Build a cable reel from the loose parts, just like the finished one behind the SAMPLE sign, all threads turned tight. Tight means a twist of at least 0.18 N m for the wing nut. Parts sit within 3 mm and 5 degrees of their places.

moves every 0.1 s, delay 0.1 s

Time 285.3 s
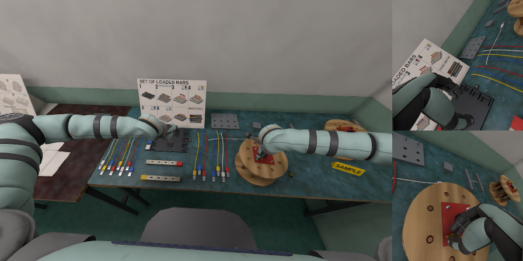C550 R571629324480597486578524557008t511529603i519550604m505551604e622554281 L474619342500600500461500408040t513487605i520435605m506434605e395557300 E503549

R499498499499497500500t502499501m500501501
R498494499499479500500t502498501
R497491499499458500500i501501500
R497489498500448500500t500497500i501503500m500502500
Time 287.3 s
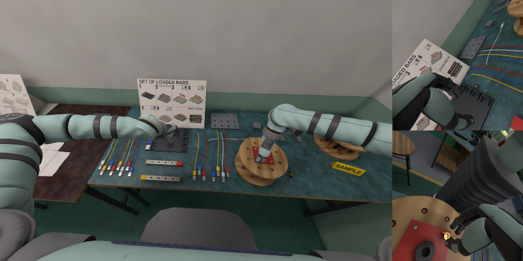C550 R572624323512597522453524415016t513525604i520554605m505554605e620553282 L474619342500600500461500408040t513487605i520435605m506434605e395557300 E503549

R500514498500519499500
R499510499500542500500
R499503500500552500500
R499499501501557500500
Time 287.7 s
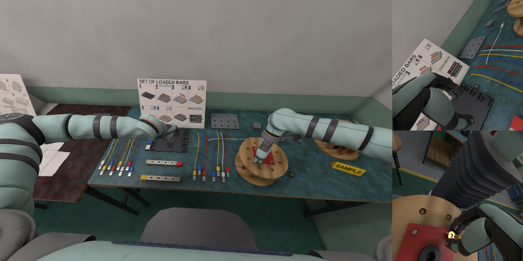C550 R572629323518597516428524435016t513525604i520554605m505554605e621556281 L474619342500600500461500408040t513487605i520435605m506434605e395557300 E503549

R499498501501558500500
R499498501500558500500
R499498501500558500500
R500498501501558500500
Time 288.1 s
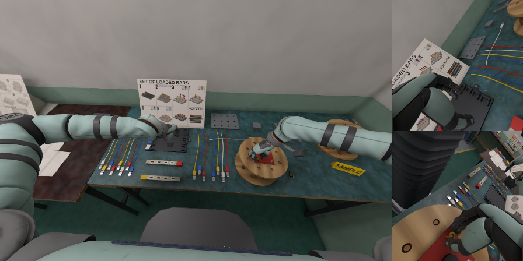C550 R571629323525597496404525513016t512525604i520554605m506555605e626553274 L474619342500600500461500408040t513487605i520435605m506434605e395557300 E503549

R500499501501558500500m500497499
R500499501501558500500
R500498500501558500500
R500498500500558500500
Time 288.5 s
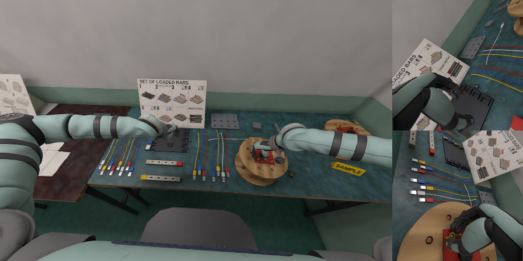C550 R571629323516597480440526576016t512525604i520554605m506555605e629551269 L474619342500600500461500408040t513487605i520435605m506434605e395557300 E503549

R501498500500558500500
R501498500501559500500m499496499
R501499500501559500500e488508519
R502499500500558499500
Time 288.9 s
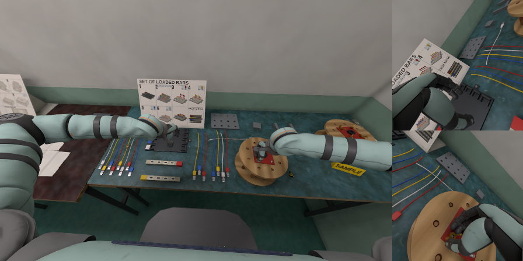C550 R571629323491597476531525592017t512525604i520554605m506555605e627554272 L474619342500600500461500408040t513487605i520435605m506434605e395557300 E503549

R502498500500549499500
R500494499500511499500t501500501m499497500
R498490499500471499500t502501501
R497489498500451500500m500498500
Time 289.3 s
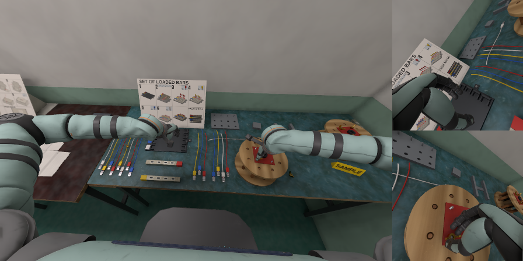C550 R571628324484597481563525573016t512524605i520554605m505552605e623555277 L474619342500600500461500408040t513487605i520435605m506434605e395557299 E503549

R498489497499445500500t500501500m501501500
R498492498500444500500m501502500
R498497499500444501500
R498499498500444501500m500502500
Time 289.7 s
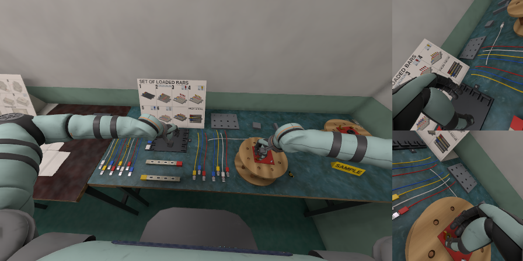C550 R571624323503597475489525596015t513525605i520554605m505552605e628551270 L474619342500600500461500408040t513487605i520435605m506434605e395557300 E503549

R498498498500444501500
R499498498500444500500
R499498497500444500500
R500498496500444500500
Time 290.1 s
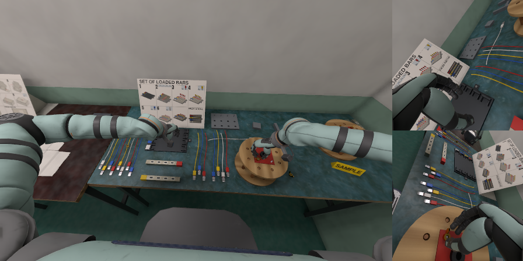C550 R571624323521597486421525556016t513525605i520554605m505554605e629549269 L474619342500600500461500408040t513487605i520435605m506434605e395557300 E503549

R500498497500444501500
R500499497500443500500
R500499497500444500500
R501499498500444500500
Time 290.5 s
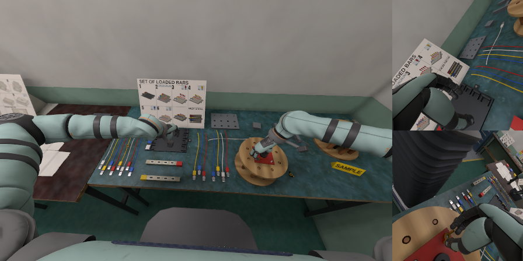C550 R571624322524597506406525477016t513525605i520554605m505554605e626552274 L474619342500600500461500408040t513487605i520435605m506434605e395557300 E503549

R501498498500444500500e486504520
R501498498500445499500
R502500499500452499500
R501508499500484499500
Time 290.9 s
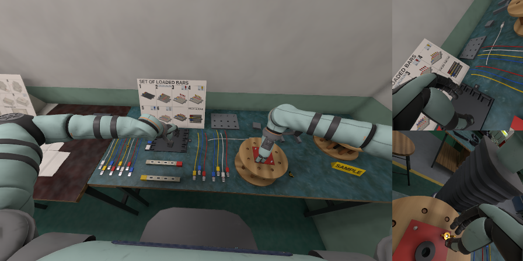C550 R572625323511597522453524415016t513525605i520554605m505554605e620555281 L474619342500600500461500408040t513487605i520435605m506434605e395557300 E503549

R499514499500519499500
R499510499500542499500
R499502500500553500500
R499499501501556500500
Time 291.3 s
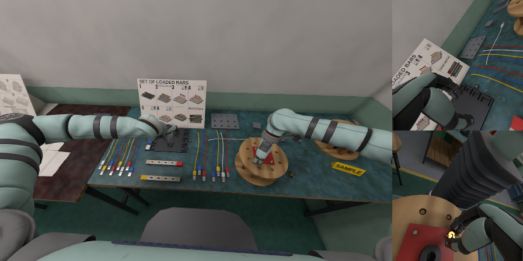C550 R572629322519597516428525435016t513525605i520554605m505555605e621557281 L474619342500600500461500408040t513487605i520435605m506434605e395557300 E503549

R499499501501557500500
R499499501501558500500m500498500
R499498501500559500500
R500499501500558500500
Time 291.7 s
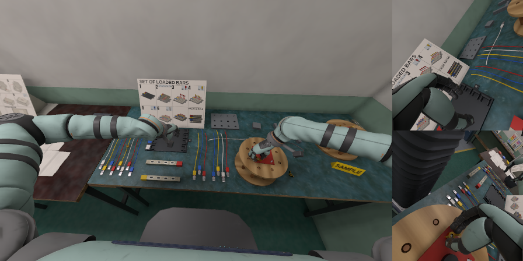C550 R571629323525597496404526513016t513526605i520554605m506555606e626555273 L474619342500600500461500408040t513487605i520435605m506434605e395557300 E503549

R500499501501558500500m500497499
R500499500501558500500
R501499500501558500500
R501498500501557500500
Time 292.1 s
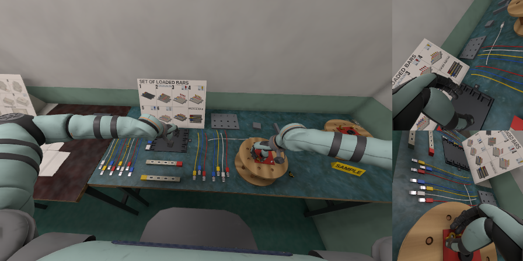C550 R571629323513597478449526582016t512525605i520554605m506554605e629552269 L474619342500600500461500408040t513487605i520435605m506434605e395557300 E503549

R501498500501558500500t501499499
R501499500500559499500m499497499e492507515
R501499499500558499500
R501498499501557499500t501500500
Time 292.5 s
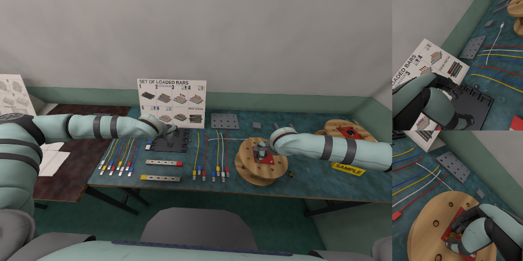C550 R571629323491597476531526591017t512525604i520554605m506554605e627555272 L474619342500600500461500408040t513487605i520435605m506434605e395557300 E503549

R502498500500553499500
R501499499500533499500
hold
R500498499500502499500t501502500
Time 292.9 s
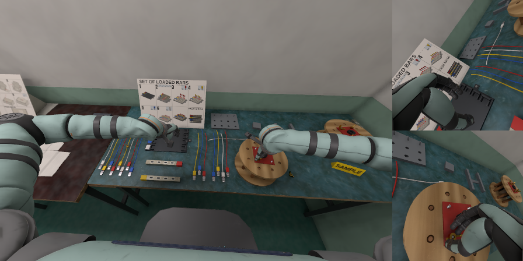C550 R571629324479597486578525557017t512524604i520554605m505554605e622557279 L474619342500600500461500408040t513487605i520435605m506434605e395557300 E503549

hold
hold
R499495499500478500500
R498490499500456500500t502502500
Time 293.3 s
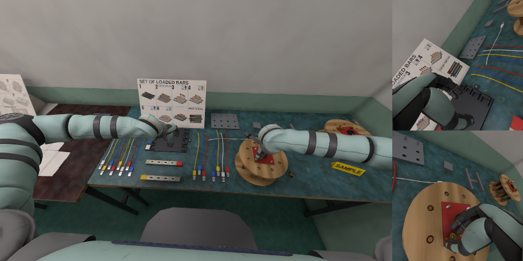C550 R571629324480597485576525560016t512524604i520554605m505553605e622557279 L474619342500600500461500408040t513487605i520435605m506434605e395557300 E503549

R498488498500447500500t501501500
R498489498500445500500m500501501
R497492498500444500500t499499500m500502501
R497496498500444501500
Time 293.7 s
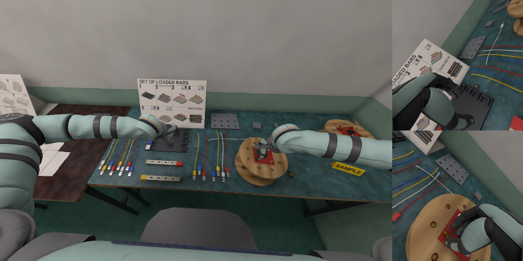C550 R571625323498597475510525596015t514526604i520554605m505552605e627554271 L474619342500600500461500408040t513487605i520435605m506434605e395557300 E503549

R498498498500444501500
R499499498500444501500
R499499498500444500500
R499498497500444500500
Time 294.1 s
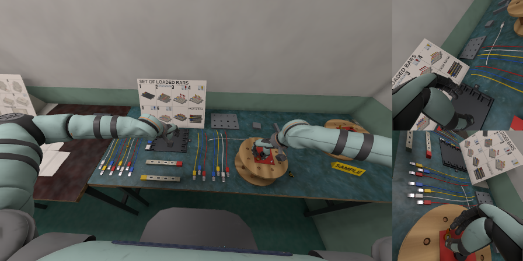C550 R571625323517597481434525571016t513525604i520554605m505553605e629551268 L474619342500600500461500408040t513487605i520435605m506434605e395557300 E503549

R500498497500444500500
R500498497500444501500
R500498497500444501500
R500499497500444500500
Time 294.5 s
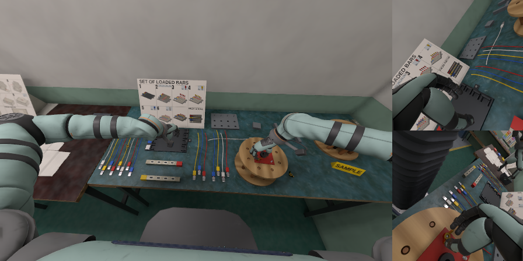C550 R571624323525597500403525498016t513525604i520554605m505554605e627553272 L474619342500600500461500408040t513487605i520435605m506434605e395557300 E503549

R501499497500444500500
R502498498500444500500
R502498498500445499500
R501500499500452499500
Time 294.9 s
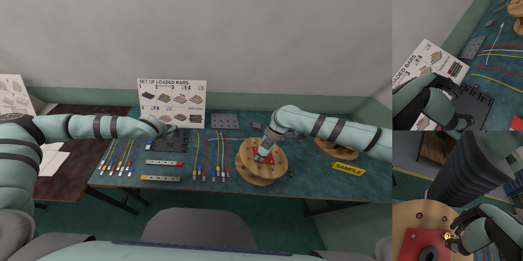C550 R572624323515597519438524426016t513525604i520554605m505554605e622556279 L474619342500600500461500408040t513487605i520435605m506434605e395557300 E503549

R500508499500484499500e494504507
R499514499500519499500e501505497
R499510500501541499500e507503490
R500502500501552500500
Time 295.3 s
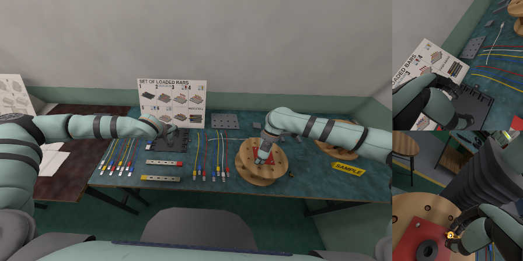C550 R572629323515597519443524422016t513525604i520554605m505554605e620558282 L474619342500600500461500408040t513487605i520435605m506434605e395557300 E503549

R499499500501557500500
R499498501500558500500
R499499501500558500500m500498499
R499499501501558500500
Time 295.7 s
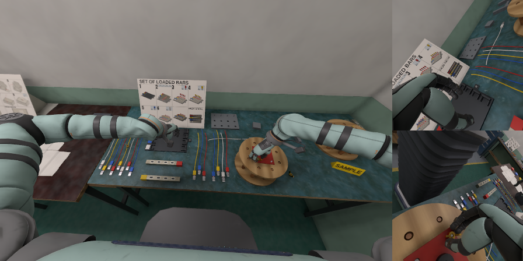C550 R572629323525597504405525481017t513525604i520554605m505555606e625556275 L474619342500600500461500408040t513487605i520435605m506434605e395557300 E503549

R500499501501558500500
R500499501501558500500m500497499
R500498500501558500500
R501498500501558500500
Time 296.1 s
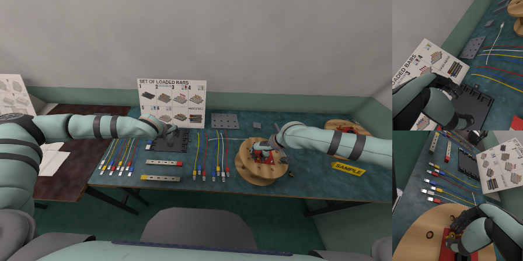C550 R571629323518597481432526569017t513525604i520554605m505555605e629553269 L474619342500600500461500408040t513487605i520435605m506434605e395557300 E503549

R501499500501558500500m500497499
R501498500501558500500m500496499
R501498500501558500500
R501499500500558499500
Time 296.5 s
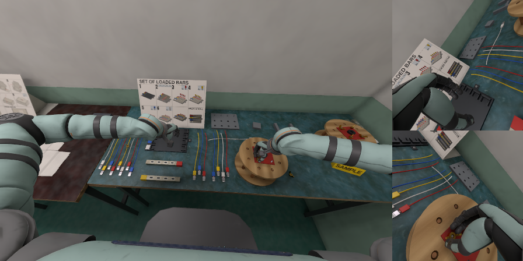C550 R571629323497597475509526596017t512524604i520554605m506555605e628555269 L474619342500600500461500408040t513487605i520435605m506434605e395557300 E503549

R502499499500558499500t500501500m500496499
R502498500500550499500
R500494500500511499500
R498490499500470499500
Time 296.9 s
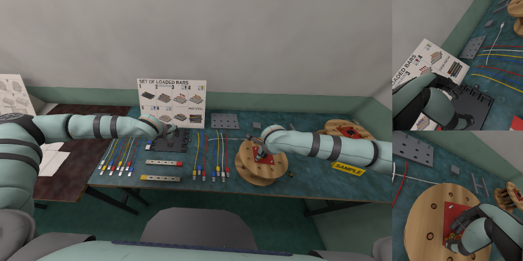C550 R571629324481597483572526565016t512524605i520554605m506553605e623559276 L474619342500600500461500408040t513487605i520435605m506434605e395557300 E503549

R498489498500450500500t501501500m499500500e512489483
R498489498500445500500m500502500e512486483
R498492498500444500500m500503501
R497496498500444501500
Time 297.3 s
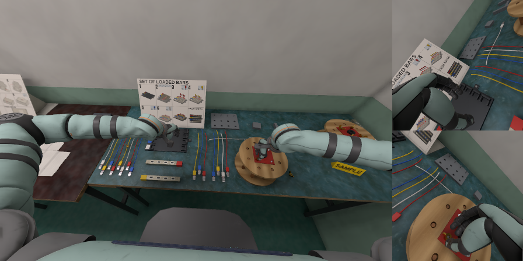C550 R571625324498597475510526596015t512525605i520554605m505552605e627555271 L474619342500600500461500408040t513487605i520435605m506434605e395557300 E503549

R497499498500444501500
R498499498500444501500
R499498497500444501500
R500498497501444500500
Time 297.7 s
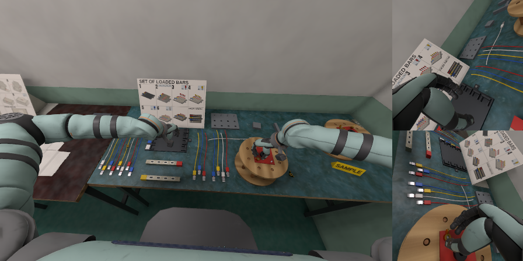C550 R571624323517597481434526571016t513525605i520554605m506554605e629552268 L474619342500600500461500408040t513487605i520435605m506434605e395557300 E503549

R500498497501444500500
R500498497500443500500
R500498497500443500500
R500499497500444500500
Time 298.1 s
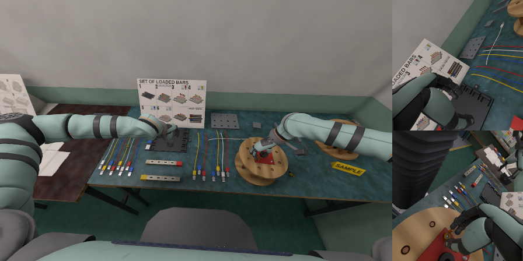C550 R571624323525597501403525497016t513525605i520554605m506554605e627553271 L474619342500600500461500408040t513487605i520435605m506434605e395557300 E503549

R501499497500444500500
R502498498500444500500
R502498498500445499500
R502500498500452499500
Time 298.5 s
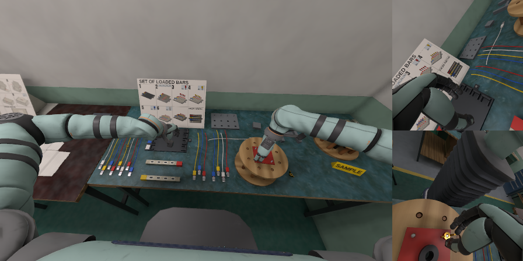C550 R572624322515597519438524426016t513525605i520554605m506554605e622557279 L474619342500600500461500408040t513487605i520435605m506434605e395557300 E503549

R500508499500484499500
R499515499500519499500
R499510499500542499500
R500502501500553500500
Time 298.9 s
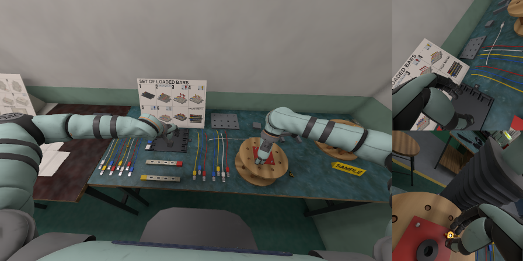C550 R572629322515597520443524421016t513525605i520554605m506554605e620560281 L474619342500600500461500408040t513487605i520435605m506434605e395557300 E503549

R499499501501557500500
R499499501501558500500
R499498501500558500500m499498499
R499499501500558500500
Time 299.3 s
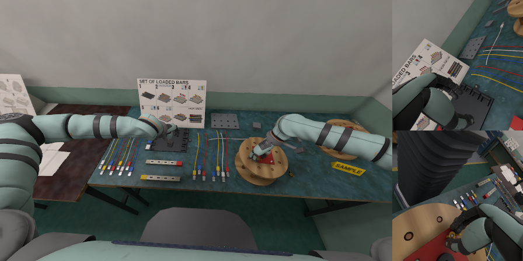C550 R572629323525597502404525492017t513525605i520554605m506555606e625558274 L474619342500600500461500408040t513487605i520435605m506434605e395557300 E503549

R500499501501558500500m499497499
R500498501501558500500
R500498501501558500500
R501499500501558500500m500497499
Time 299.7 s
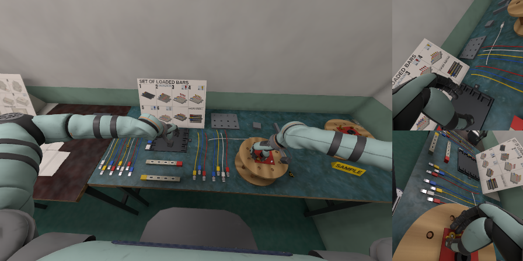C550 R571629323518597481432526569017t513525605i520554605m505555605e629555268 L474619342500600500461500408040t513487605i520435605m506434605e395557300 E503549

R501499500501558500500
R501498500500558500500m500496499
R501498500500558500500
R501499499500558500500
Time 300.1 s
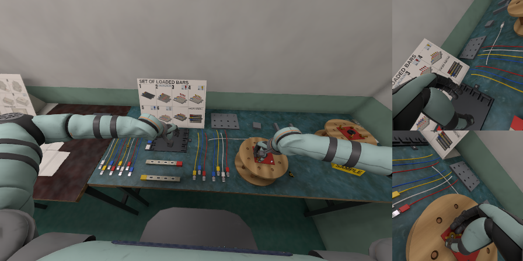C550 R571629323497597474510526596017t513525605i520554605m505555605e628557268 L474619342500600500461500408040t513487605i520435605m506434605e395557300 E503549

R501499499500558499500
R502499499500554499500e485502523
R501499499500533499500
R500499499500511499500
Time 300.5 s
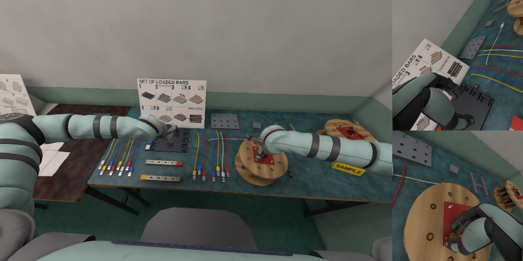C550 R571629324480597485576525560016t512525605i520554605m505553605e623560276 L474619342500600500461500408040t513487605i520435605m506434605e395557300 E503549

hold
hold
R498495499499478500500
R497490499499456500500
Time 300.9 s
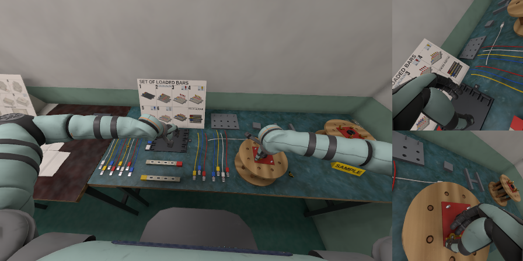C550 R571629324481597484576525560016t512524605i520554605m505552605e622560278 L474619342500600500461500408040t513487605i520435605m506434605e395557300 E503549

R498488498500448500500m500501500
R498489498500445501500
R498492498500444501500m500502501
R498496498500444501500
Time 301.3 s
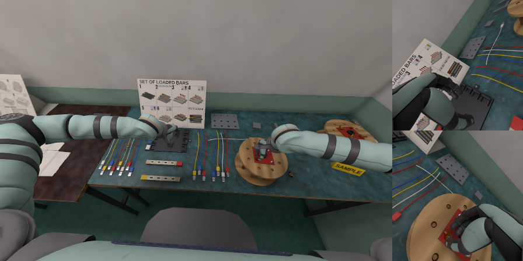C550 R571625323498597474510526596015t513525605i520554605m505553605e627557270 L474619342500600500461500408040t513487605i520435605m506434605e395557300 E503549

R498498498500444501500
R498499498500445501500
R499499498500445501500
R499498497500444501500
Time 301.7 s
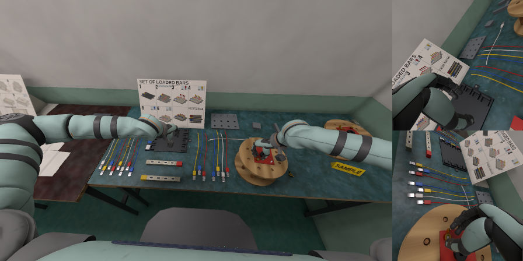C550 R571625323517597481434526571016t513525605i520554605m505553606e629554267 L474619342500600500461500408040t513487605i520435605m506434605e395557300 E503549

R500498497500444501500
R501498497501444500500
R500498497501444500500
R500498497500443500500
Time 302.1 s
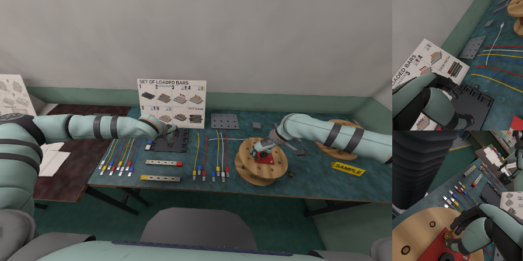C550 R571625323525597501403525498016t513525605i520554605m505553606e627555271 L474619342500600500461500408040t513487605i520435605m506434605e395557300 E503549

R501499497500444500500
R502499498500444500500
R502498499500445499500
R501500499500453499500
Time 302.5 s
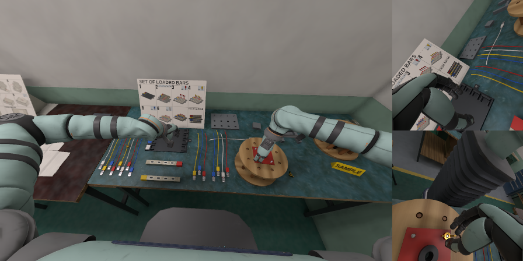C550 R572625323515597519438524425016t513525605i520554605m505553606e622559278 L474619342500600500461500408040t513487605i520435605m506434605e395557300 E503549

R500508499500484499500
R499514498500517499500
R499510499500532499500
R500502500501537500500
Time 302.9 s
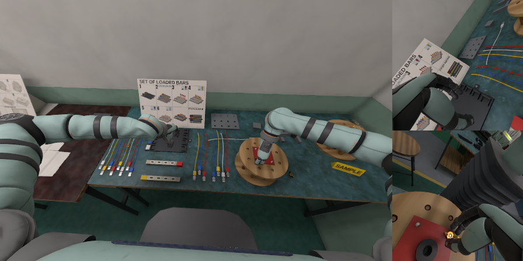C550 R572629322514597520445524420016t513525605i520554605m505553606e620562281 L474619342500600500461500408040t513487605i520435605m506434605e395557300 E503549

R500499500501545500500
R499498500500553500500
R499498501500557500500m500499499
R499499502500558500500m500498499
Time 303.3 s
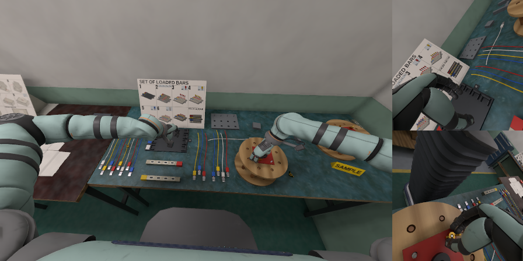C550 R572629323523597508409525466017t513525605i520554605m505555606e624561275 L474619342500600500461500408040t513487605i520435605m506434605e395557300 E503549

R500499502501558500500
R500499501501558500500
R500498500501558500500m500497499
R500498500500558500500
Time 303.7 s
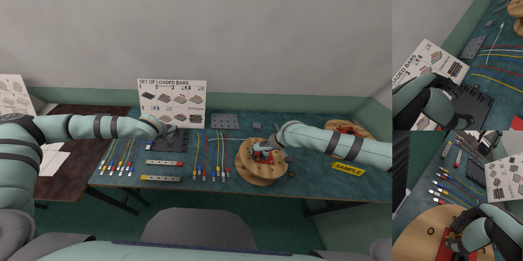C550 R571629323520597485422526557017t513525605i520554605m506555606e628557268 L474619342500600500461500408040t513487605i520435605m506434605e395557300 E503549

R501499500500558500500
R501499500501558500500m499496499
R501499500501558499500
R501499500501557499500
